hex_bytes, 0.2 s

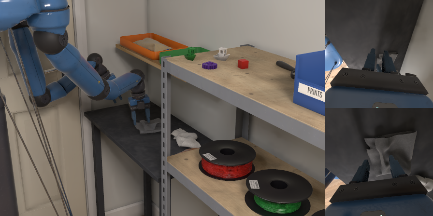R -102 860 2049, 9 100 3, 96 -9 26, 56. L -225 788 2160, 44 89 6, 87 -45 22, 23. Base. Camera 899, 0 36 93, 100 0 0

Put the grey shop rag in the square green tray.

7FC7F87FD80080080067D800800800800800800C21800800800
